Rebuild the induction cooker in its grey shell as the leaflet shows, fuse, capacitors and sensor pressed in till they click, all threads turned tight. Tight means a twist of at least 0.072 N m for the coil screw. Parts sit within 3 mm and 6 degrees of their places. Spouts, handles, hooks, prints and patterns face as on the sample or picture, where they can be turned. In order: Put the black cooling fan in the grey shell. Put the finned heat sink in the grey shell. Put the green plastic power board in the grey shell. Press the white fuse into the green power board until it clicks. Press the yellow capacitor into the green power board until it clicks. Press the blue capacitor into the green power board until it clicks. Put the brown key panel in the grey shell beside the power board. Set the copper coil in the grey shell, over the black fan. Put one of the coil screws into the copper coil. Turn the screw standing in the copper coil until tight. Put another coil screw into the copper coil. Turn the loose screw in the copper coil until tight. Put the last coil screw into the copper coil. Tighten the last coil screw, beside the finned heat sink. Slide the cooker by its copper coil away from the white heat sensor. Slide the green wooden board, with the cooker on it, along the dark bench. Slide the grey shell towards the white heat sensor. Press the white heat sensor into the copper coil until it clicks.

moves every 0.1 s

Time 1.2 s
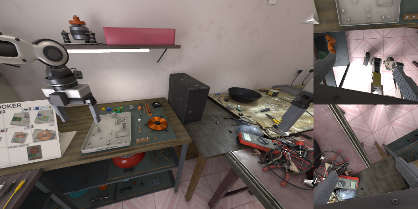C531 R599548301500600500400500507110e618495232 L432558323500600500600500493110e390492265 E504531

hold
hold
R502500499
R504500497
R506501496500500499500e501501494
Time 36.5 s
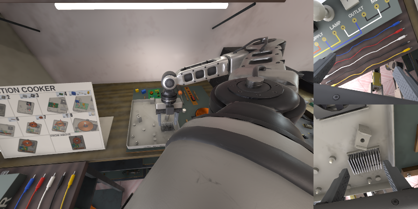C545 R511603326502597475600500508065e578528333 L382551228500600500561500579110e407487161 E448545

R489473534503504500485
R484485549505505500500
R481496558506506500485
R480501562507506500500
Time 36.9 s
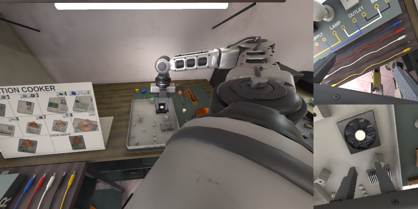C545 R504598348500598482600500500035e574529337 L382551228500600500561500579110e407487161 E448545

R480501562507506500500
R480501562507507500500
R479501562507507500500
R480501562507506499500e463502516
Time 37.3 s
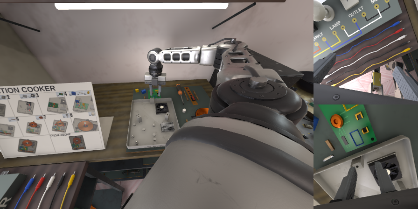C545 R495598375499600492599500490035e560531344 L382551228500600500561500579110e407487161 E448545

R482504559507506499500
R484510551507505499500
R488517537505504499500
R494519520
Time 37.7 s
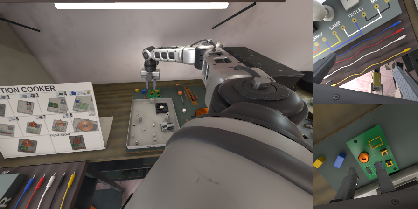C545 R489602394500600499599500483035e544533349 L382551228500600500561500579110e407487161 E448545

R499516507502501500500
hold
hold
R500501500
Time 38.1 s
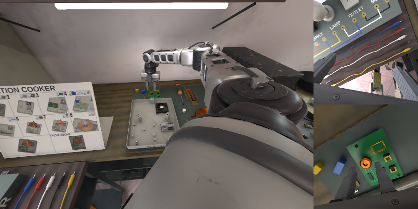C545 R489605395500600500598500482035e543535349 L382551228500600500561500579110e407487161 E448545

hold
hold
R499503500500499495500
R499506500501499490500
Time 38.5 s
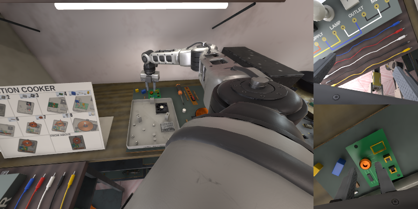C545 R489606395503600500599497483035e541535350 L382551228500600500561500579110e407487161 E448545

R499511500501500491500
R501515500501500493500
R502515500
R502511500
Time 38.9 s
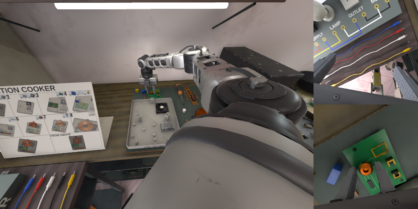C545 R489612395513599501598487483035e535537350 L382551228500600500561500579110e407487161 E448545

R501506500
hold
R500500500
R500500500500500500495
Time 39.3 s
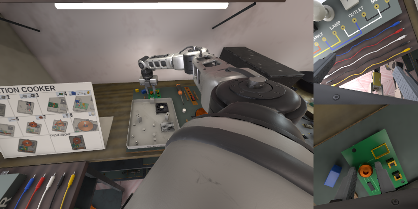C545 R489613395513599501598487483033e535538350 L382551228500600500561500579110e407487161 E448545

hold
R500500500500500500495
hold
R500500500500500500495
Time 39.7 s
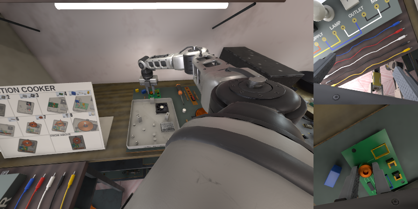C545 R489613395513599501598487483026e535538350 L382551228500600500561500579110e407487161 E448545

hold
R500500500500500500495
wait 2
R500490500
R499478498500501500500
R499465492500505500500
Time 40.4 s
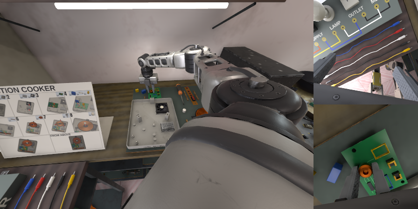C545 R489609394513599501598487483024e536536350 L382551228500600500561500579110e407487161 E448545

R499459483499511501500
R498471468499521502500e522486498
R497490454500530502500
R497499448500534502500
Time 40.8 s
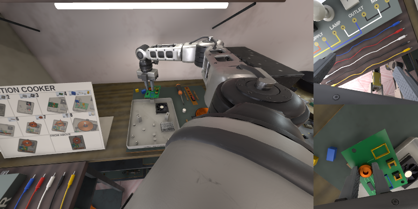C545 R488597381510599498588490454024e546531349 L382551228500600500561500579110e407487161 E448545

R497501447500534503500
R496501448501534503500
R496501448501535502500
R496501448501535502500
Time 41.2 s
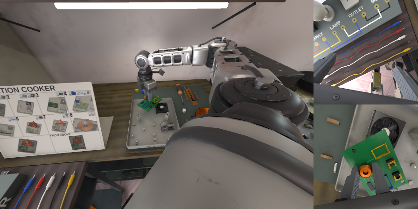C545 R487597358505600497554495416024e554531347 L382551228500600500561500579110e407487161 E448545

R496500449501534502500
R496500449501534501500
R496502450502533501500
R497508456502530501500e493502502
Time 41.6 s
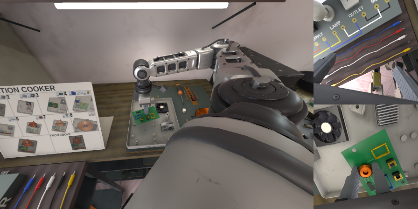C545 R485597336501600499506499400024e556532346 L382551228500600500561500579110e407487161 E448545

R498514465501524501500e491503503
R499517479500514500500e492504503
R499516493500505500500
R500509499
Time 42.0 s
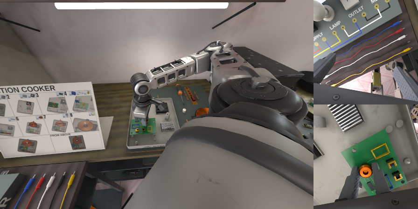C545 R485604326500600500483500401024e552534347 L382551228500600500561500579110e407487161 E448545

R500503500
hold
hold
R500506501
R500511501500501500500
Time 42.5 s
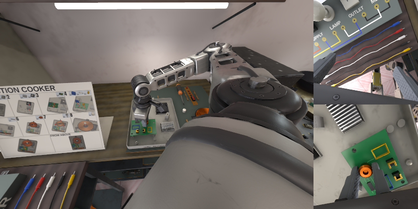C545 R485605326500600500483500401024e552534347 L382551228500600500561500579110e407487161 E448545

R500511501
R500508501
R500506500
R500506500
